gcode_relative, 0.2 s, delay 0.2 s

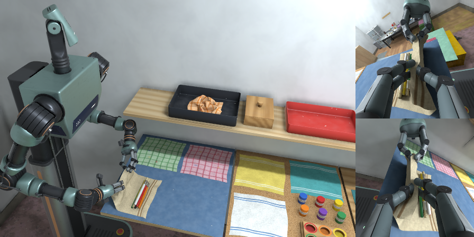R 268 -58 878, 25 86 -44, 87 0 49, 0, tips 0 -6 144, 12 6 146, -12 6 146. L 269 53 877, 25 -86 -44, -87 0 -49, 0, tips 0 6 143, 12 -6 145, -12 -6 145. Base. Camera 759 -1010 1975, -19 80 -56, 97 24 2

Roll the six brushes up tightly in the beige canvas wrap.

T1 G91 G1 X-10.6 Y-0.5 Z-7.2 A0.0 B-3.4 C-0.5 S0.0
T2 G91 G1 X-11.1 Y-0.1 Z-7.1 A-0.2 B-3.7 C-0.1 S0.2
